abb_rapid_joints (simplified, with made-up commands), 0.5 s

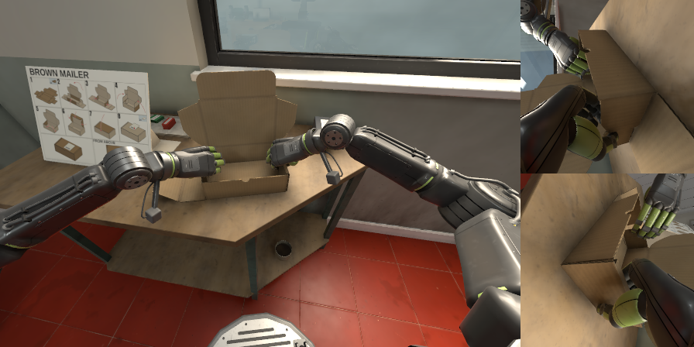R joints 70 45 -65 102 82 -56 -51, 542 -110 26, 54 2 -84, -4 100 -1, 3, tips 14 36 124, 20 54 126, 3 54 125, -12 55 121, -28 54 110. L joints 63 52 -61 119 58 -48 -38, 524 112 53, 77 0 -64, -2 100 -3, 18, tips 16 -33 122, 21 -64 124, 4 -69 124, -13 -69 122, -28 -71 110. Torso joints 228. Base. Head -5 44. Camera 100 -7 421, 72 -7 -69, -9 -100 0
T_ROB_R: MoveAbsJ [70.3,45.4,-64.7,102.3,82.0,-56.0,-51.5], v10, fine, tool0;
T_ROB_R: g_MoveTo 2.9;
T_ROB_R: Set_thumb [14.5,36.2,124.4];
T_ROB_R: Set_index [20.4,53.8,125.5];
T_ROB_R: Set_middle [3.0,54.4,125.0];
T_ROB_R: Set_ring [-12.2,54.9,121.1];
T_ROB_R: Set_little [-28.2,54.1,109.6];
T_ROB_L: MoveAbsJ [62.8,51.8,-60.6,119.2,57.6,-47.5,-37.9], v10, fine, tool0;
T_ROB_L: g_MoveTo 18.2;
T_ROB_L: Set_thumb [16.1,-33.0,121.7];
T_ROB_L: Set_index [20.8,-63.7,123.8];
T_ROB_L: Set_middle [4.0,-68.7,124.1];
T_ROB_L: Set_ring [-12.7,-69.2,122.3];
T_ROB_L: Set_little [-28.0,-71.0,110.3];
Set_torso [227.5];
Set_base [0.0,0.0,0.0];
Set_head [-5.2,43.8];

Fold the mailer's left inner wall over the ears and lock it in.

T_ROB_R: MoveAbsJ [69.4,45.1,-65.2,101.6,81.8,-55.5,-51.8], v20, fine, tool0;
T_ROB_R: g_MoveTo 0.0;
T_ROB_R: Set_thumb [20.3,76.5,101.9];
T_ROB_R: Set_index [19.3,31.3,114.5];
T_ROB_R: Set_middle [4.5,42.9,119.2];
T_ROB_R: Set_ring [-11.6,51.4,119.0];
T_ROB_R: Set_little [-27.0,51.9,108.5];
T_ROB_L: MoveAbsJ [71.8,54.9,-54.2,108.3,96.1,-61.0,-46.2], v150, fine, tool0;
T_ROB_L: g_MoveTo 60.3;
T_ROB_L: Set_thumb [15.2,-9.6,124.6];
T_ROB_L: Set_index [20.8,-84.7,124.8];
T_ROB_L: Set_middle [4.1,-84.7,125.1];
T_ROB_L: Set_ring [-12.7,-84.2,121.3];
T_ROB_L: Set_little [-27.1,-86.2,109.4];
Set_base [0.1,0.0,0.0];
